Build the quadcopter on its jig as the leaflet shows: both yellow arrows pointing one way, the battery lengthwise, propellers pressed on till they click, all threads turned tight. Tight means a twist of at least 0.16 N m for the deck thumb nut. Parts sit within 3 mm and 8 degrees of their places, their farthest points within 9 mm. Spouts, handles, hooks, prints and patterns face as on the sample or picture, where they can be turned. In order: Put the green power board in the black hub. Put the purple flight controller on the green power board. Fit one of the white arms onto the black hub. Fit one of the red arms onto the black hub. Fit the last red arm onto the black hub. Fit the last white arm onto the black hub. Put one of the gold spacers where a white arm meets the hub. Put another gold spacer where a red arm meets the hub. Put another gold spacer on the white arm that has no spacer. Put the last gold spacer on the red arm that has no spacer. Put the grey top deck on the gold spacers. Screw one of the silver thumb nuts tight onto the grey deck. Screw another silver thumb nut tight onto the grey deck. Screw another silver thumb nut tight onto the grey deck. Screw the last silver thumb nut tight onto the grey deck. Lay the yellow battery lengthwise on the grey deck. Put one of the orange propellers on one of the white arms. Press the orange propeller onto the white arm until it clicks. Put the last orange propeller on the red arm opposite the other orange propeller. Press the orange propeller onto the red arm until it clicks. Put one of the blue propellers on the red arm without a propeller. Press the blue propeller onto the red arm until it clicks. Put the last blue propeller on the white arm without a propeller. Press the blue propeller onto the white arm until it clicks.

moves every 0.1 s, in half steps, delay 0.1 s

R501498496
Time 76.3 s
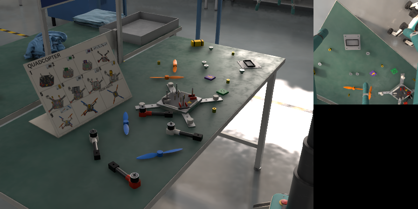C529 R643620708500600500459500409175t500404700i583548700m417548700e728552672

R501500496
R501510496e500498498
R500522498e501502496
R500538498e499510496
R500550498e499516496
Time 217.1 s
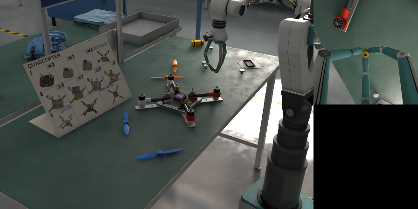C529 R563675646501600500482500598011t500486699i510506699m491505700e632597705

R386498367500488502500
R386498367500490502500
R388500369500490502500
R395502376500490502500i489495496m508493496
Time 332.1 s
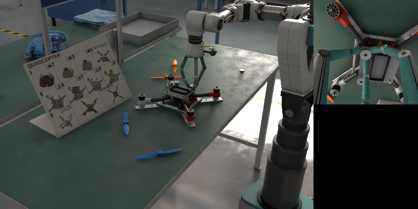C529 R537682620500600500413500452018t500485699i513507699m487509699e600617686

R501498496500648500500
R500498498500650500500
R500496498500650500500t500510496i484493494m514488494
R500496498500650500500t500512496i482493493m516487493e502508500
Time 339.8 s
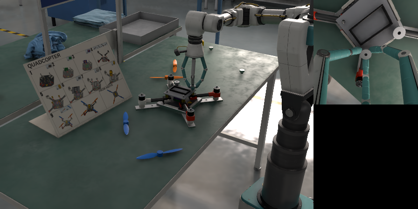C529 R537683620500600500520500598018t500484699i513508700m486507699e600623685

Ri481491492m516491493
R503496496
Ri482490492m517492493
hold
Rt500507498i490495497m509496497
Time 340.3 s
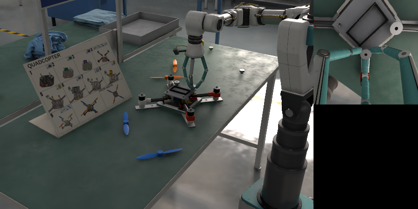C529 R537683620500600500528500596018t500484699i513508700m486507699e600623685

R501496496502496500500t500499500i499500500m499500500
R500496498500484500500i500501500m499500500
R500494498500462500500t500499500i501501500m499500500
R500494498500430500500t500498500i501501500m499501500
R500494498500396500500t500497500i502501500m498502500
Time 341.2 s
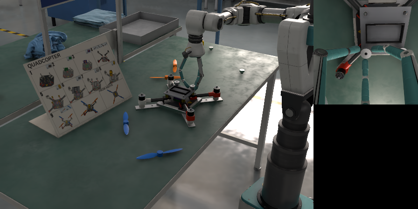C529 R537682620500600500447500585029t500479699i518511700m481509700e600621686

R501498496500352500500
R501498496500352498500i501500500m500501500
R498498498500352498500
R498498498502350500500
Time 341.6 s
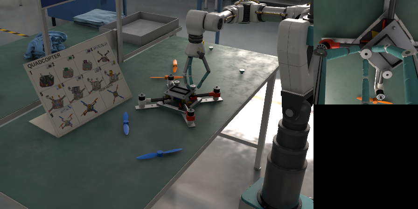C529 R538682620500600500401500517031t500478699i519511699m481510700e600619686

R498498498500350500500m500501500
R500498498500350500500e503486505
R500498498500352500500
R501498496500352500500
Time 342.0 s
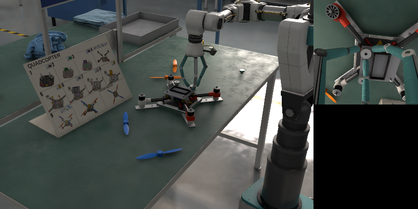C529 R537682620500600500422500437031t500478699i519511699m481511700e600617686

R501498496502352500500
R500498498502352500500
R500498498502352500500
R500500498500352498500
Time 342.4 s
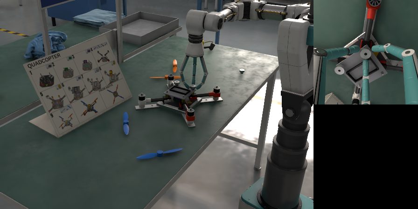C529 R537682620499600500496500400031t500478699i519511699m481511700e600615687

R500500498500350498500
R499498496500350500500e502488502
R499498496500350500500
R501498496500352500500
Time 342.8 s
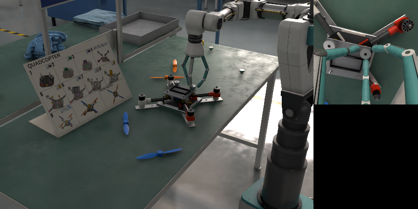C529 R537682620500600500572500431031t500478699i519511699m481511700e600614687

R500500498502364500500
R500502498500386500500
R500504498500420500500
R500502498500456500500
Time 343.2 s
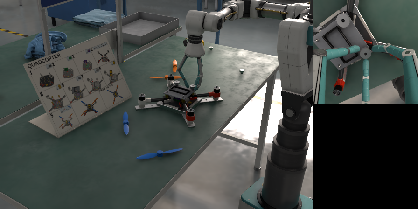C529 R537682620500600500600500498031t500478699i519511699m481511700e600613687

hold
hold
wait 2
R500498498500502500500t500505500i496497500m504497500
R500498498500508500500
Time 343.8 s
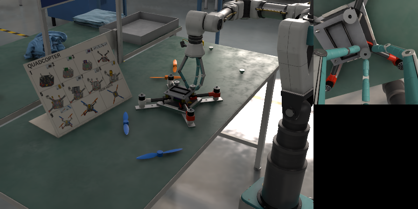C529 R537682620500600500599500511031t500478699i519511699m481511700e600613687

R501498496500526500500t500505500i496498500m504497500
R501500496500552500500t500499500i496498500m505498500
R501500496500588500500t500499500i496498500m505497500
R500498498500618500500t500503499i497499499m502498499e500502500
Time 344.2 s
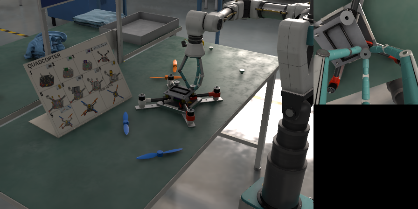C529 R537682620500600500600500498022t500482700i515508700m486509700e600613687

R498498498500638500500t500509498i492496497m508494497
R498498498500646500500t500512496i488494495m512492494
R498498498500648500500i488493495m514491494
R500498498500648500500t500511496i486491494m515489493
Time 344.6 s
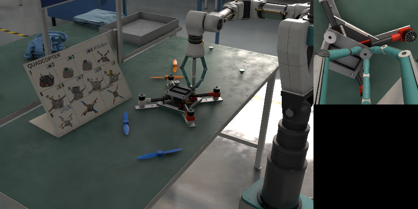C529 R537682620500600500574500433019t500484699i513508699m487509700e600614687

R500498498500648500500t500512496i485490494m516488493
R500498498500648500500t500513496i484490493
R500498498500650500500e500504500
R500498498500650500500
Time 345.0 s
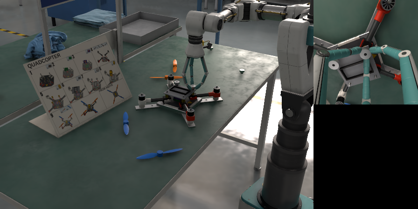C529 R537683620500600500500500400018t500484699i513508699m488509699e600616687

R500498498500650500500
R502496498500648500500
R502496498500648500500
R502498498500648500500
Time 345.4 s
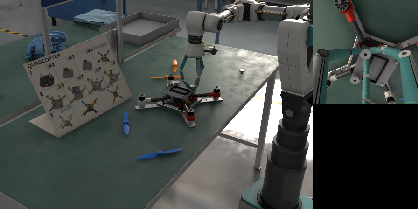C529 R537683620499600500425500434018t500484699i513508699m488510699e600617686

R503498496500648500500
R503496496500648500500e500508498
R503496496500650500500
R501496496500650500500
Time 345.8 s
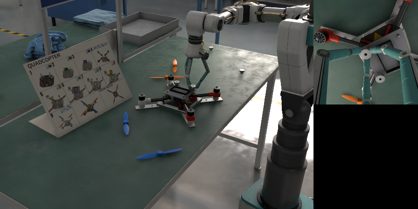C529 R537683620499600500401499513018t500484699i513508699m488510699e600620686

R501498496498650500500
R501498496498648500500
R503496496500648500500
R503496496500644500500i483491493m516486493e500510498
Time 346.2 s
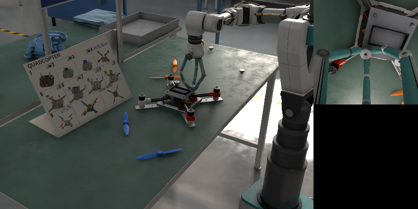C529 R537683620500600500444500583018t500484699i513508699m488510699e600622686

R501496496500626500500
R501496496500598500500
R501496496500562500500
hold
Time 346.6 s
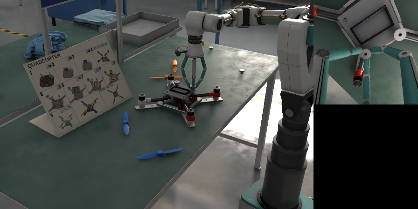C529 R537683620500600500515500599018t500484699i513508699m489509699e600624685

hold
hold
hold
R501496496502498500500t500509497i487493495m512490495
R501496496502492500500t500503499i496498498m504497498
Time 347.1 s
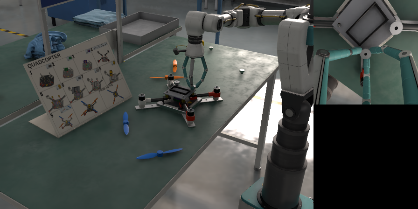C529 R537683620500600500528500596018t500484699i513508699m488509699e600624685

R501494496500474500500t500499500i501500500m499500500
R501492496500448500500t500499500i501500500m499501500
R500492498500414500500t500498500i501500500m499501500
R500494498500384500500t500498500i501500500m498501500
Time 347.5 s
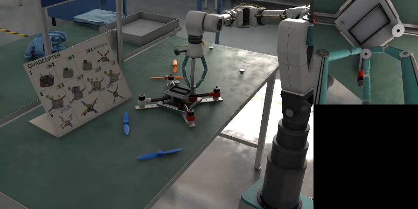C529 R537682620500600500516500599022t500483699i515510699m487510699e600624685

R500498498500364500500t500497500i502501500m497501500
R500498498500356500500
R498498498500354500500i502501500m497501500
R498498498500354500500t500499500i502500500m497500500e501482504
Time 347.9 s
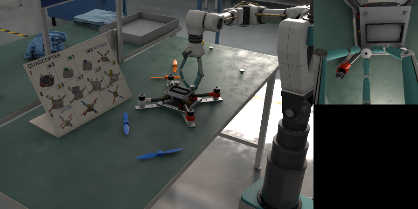C529 R537682620500600500448500585027t500479699i517511699m484512699e600622686

R498498498500354500500
R500498498500352500500i501500500
R500500498500352500500
R500500498502352500500
